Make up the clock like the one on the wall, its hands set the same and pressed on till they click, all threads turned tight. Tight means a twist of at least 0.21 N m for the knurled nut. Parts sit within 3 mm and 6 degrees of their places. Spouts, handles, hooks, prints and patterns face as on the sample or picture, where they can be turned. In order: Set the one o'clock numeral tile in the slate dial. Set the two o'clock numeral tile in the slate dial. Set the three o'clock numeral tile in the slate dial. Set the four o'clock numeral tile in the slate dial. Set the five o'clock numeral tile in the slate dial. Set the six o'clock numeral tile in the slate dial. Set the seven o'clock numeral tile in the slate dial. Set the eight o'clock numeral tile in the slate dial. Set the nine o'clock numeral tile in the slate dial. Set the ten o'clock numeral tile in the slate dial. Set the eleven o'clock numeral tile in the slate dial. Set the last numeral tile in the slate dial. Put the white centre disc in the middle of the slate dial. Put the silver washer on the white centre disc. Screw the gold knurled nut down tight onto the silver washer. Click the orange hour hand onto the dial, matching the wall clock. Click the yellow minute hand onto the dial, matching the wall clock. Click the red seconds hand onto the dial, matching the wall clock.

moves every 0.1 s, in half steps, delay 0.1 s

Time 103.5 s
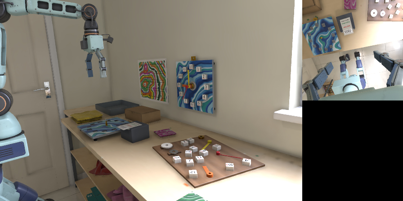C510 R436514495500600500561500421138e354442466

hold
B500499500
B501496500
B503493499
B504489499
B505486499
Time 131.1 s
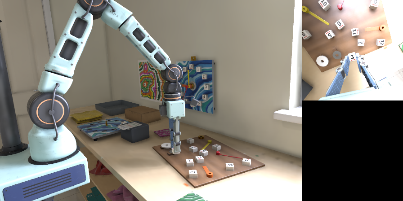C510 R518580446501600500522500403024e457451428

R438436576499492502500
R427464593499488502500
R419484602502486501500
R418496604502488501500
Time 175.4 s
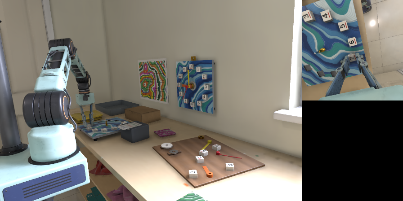C510 R397587561500600500419500442024e407483481

R500532500
hold
R500534500
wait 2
R500518500
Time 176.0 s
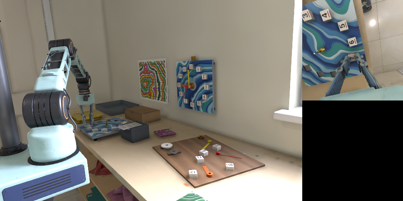C510 R397587561500600500419500442024e407483482

R500504500498500499512
R500500500
hold
hold
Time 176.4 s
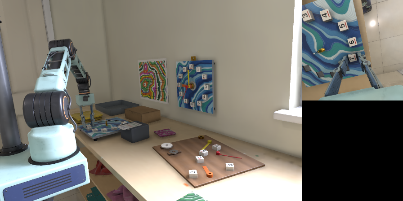C510 R397587561500600500419500442037e407483481

R500496500
R500478500
R504456495
R518438484
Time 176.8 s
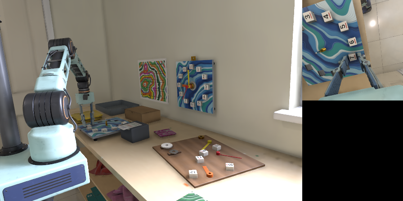C510 R397584561500600500419500442036e407482481

R539432468500498500500
R567444446500494500500
R588464427500492500500
R597484419499490502500
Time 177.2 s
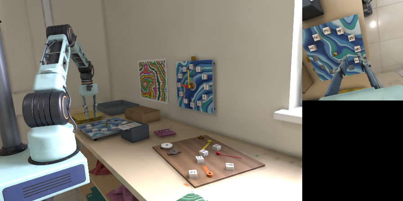C510 R408571552501600501420501440036e411470472

R600494416497488500500
R598498418497488500500
R600500416498486499500
R601500417498486499500
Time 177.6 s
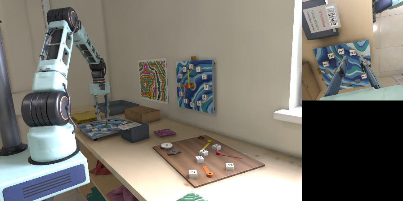C510 R430570534500600501426500433036e421458460

R597500419498488499500
R600500419498488499500
R602500416498488499500
R601500417498488499500
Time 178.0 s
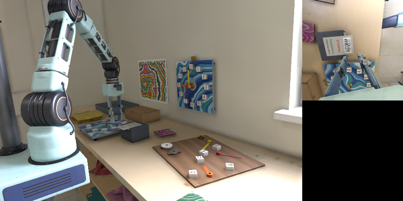C510 R451570517500600501433501426036e429451448

R600500416497488500500
R598500418497488500500
R598500418498488499500
R600500416500486500500
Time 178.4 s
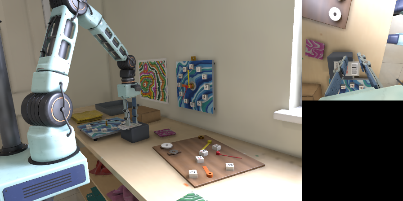C510 R474570499500600500440500420036e435448440

R598500418500486500500
R601500417498488499500
R601500417498488499500
R598500418498488499500
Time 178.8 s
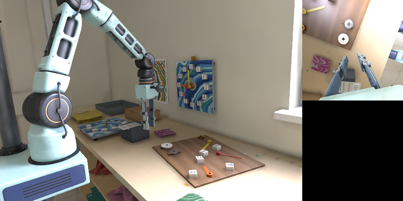C510 R495570481500600500448500414036e442448434

R598500418498488499500
R598500418498486499500
R600500419498486499500
R600500416498488499500
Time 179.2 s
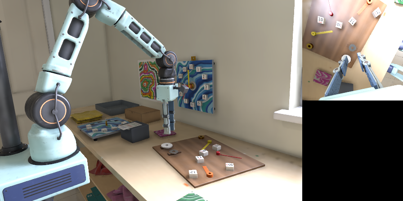C510 R517570463500600500457500410036e451450431

R598500418501488498500
R598500418501488498500
R601502417498488499500
R597508419498488499500
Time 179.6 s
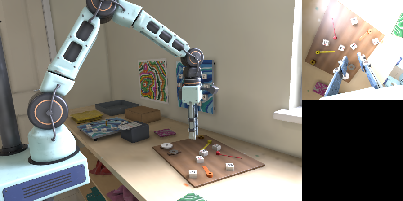C510 R539570445499600501465500406036e464455428

R594514422500488497500
R583526431500492497500
R566538445498496499500
R545548464
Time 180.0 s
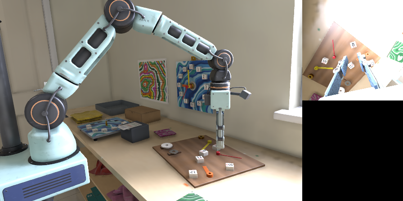C510 R559574429499600500472500404036e479464423

R525550479500498497500
R509538492
R501524498
R500510503
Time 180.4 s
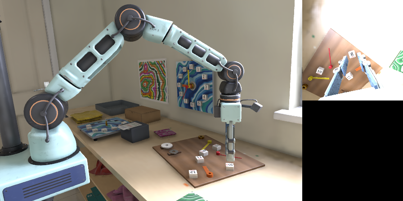C510 R564583425500600500474500404036e487471422

hold
hold
hold
R500510500
R500522500
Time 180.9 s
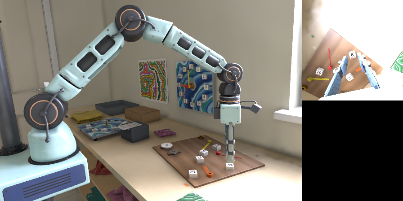C510 R564584425501600500474500404036e487472422

R500528500
R502526501
R499520502
R500514500
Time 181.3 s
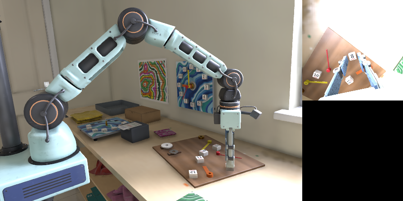C510 R564589425500600500474500404036e489474422

R500508500
hold
hold
R500500500500500500463
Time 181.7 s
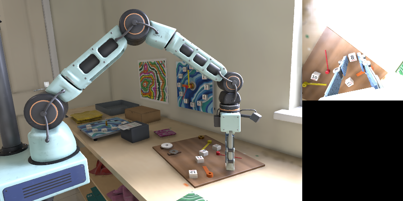C510 R564591425501600500474500404036e489475422

hold
hold
hold
hold
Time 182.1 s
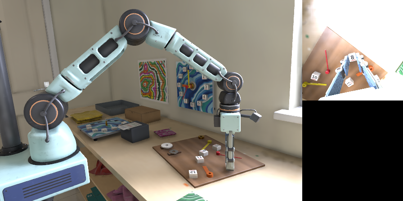C510 R564591425501600500474500404025e489475422

hold
hold
hold
R500496500
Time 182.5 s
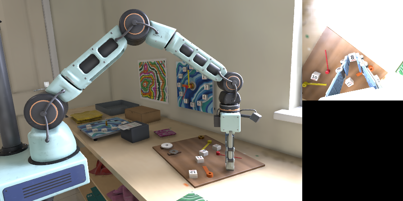C510 R564591425501600500474500404024e489475422

R500478500
R499454502
R492428506
R483414517
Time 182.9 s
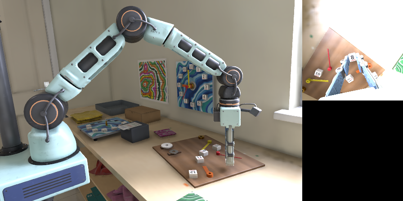C510 R563584425501600500473500404024e487472422

R465422533
R449440546
R448462548
R456482541
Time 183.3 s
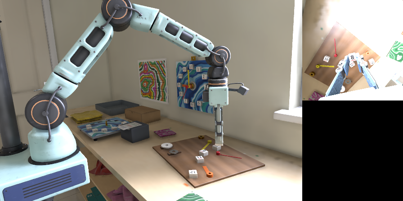C510 R555569433501600500474500404024e477463424

R469494529500500503500
R482500516
R492500506
hold
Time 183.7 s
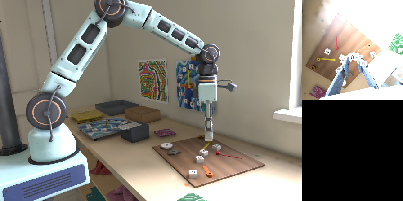C510 R549567438500600500474500404024e471459426

R502500501
hold
hold
hold
B500502500
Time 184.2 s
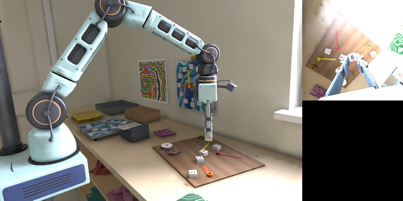C510 R549567439500600500474500404024e471459426

B501507500
B501514501
B502521501
B503526501
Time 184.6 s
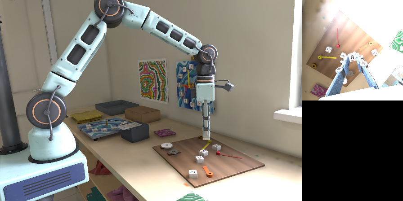C510 R547568442500600500474500403024e470459428

B503530501
B503532501
B503533501
B503531501
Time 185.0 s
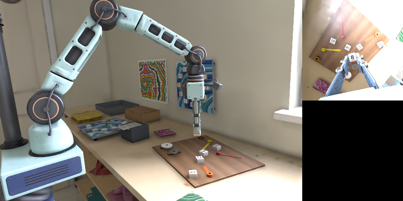C510 R541567453500600500474500403024e464459440

B503528501
B502523501
B501517501
B501510500
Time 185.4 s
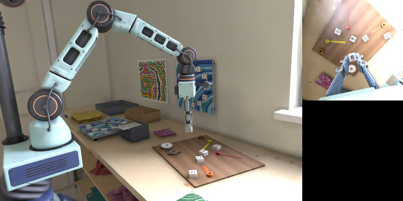C510 R535567465500600500474500403024e458459451

hold
hold
hold
hold
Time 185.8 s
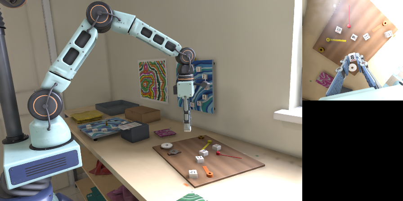C510 R534567466500600500474500403024e457459453

hold
R483500515
R463500529500498500500
R441498547500496500500
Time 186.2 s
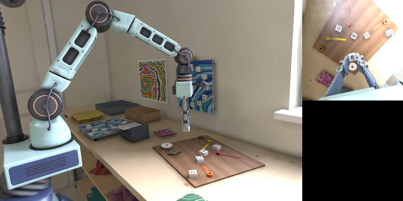C510 R533568467500600500474500403024e456458453

R427498561500492500500
R411500574500486500500
R403500581499482502500
R396500583500480503500
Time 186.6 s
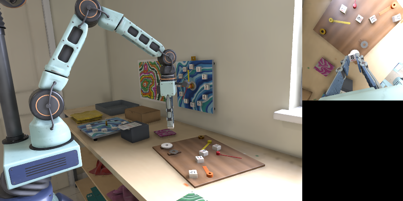C510 R514568482501600500482500402024e446453455

R398500584500478503500
R398500584502478501500
R398500584502480501500
R396500583502480501500
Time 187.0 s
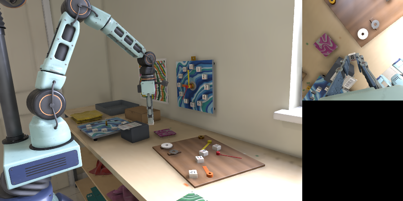C510 R492568500501600500498500400024e434449457

R398500584499478502500
R396500586499478502500
R399500583502478501500
R399500583502480501500
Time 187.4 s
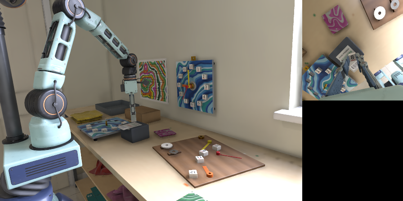C510 R469568518501600499514499401024e427448461

R398500584502480501500
R396500586502478501500
R398500584502478501500
R398500584502478501500
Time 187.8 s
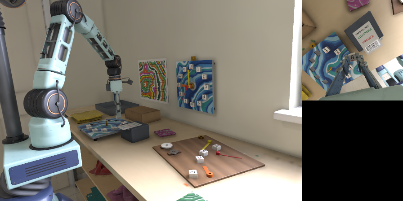C510 R449567534501600500528499404024e422449467

R396500586502478501500
R399500583502480501500
R399502583502480501500
R399508583502480501500
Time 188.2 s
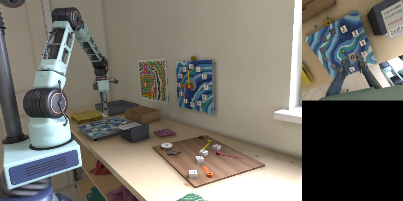C510 R424567555500600499545499411024e418453478

R403514581502480501500
R416528571502484501500
R430542557502488501500
R453552539
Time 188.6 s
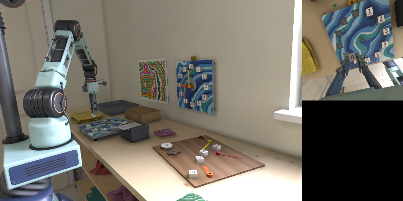C510 R404572571500600499557499418024e412462491

R476550519503498500500
R494538508
R500526500
R503512500
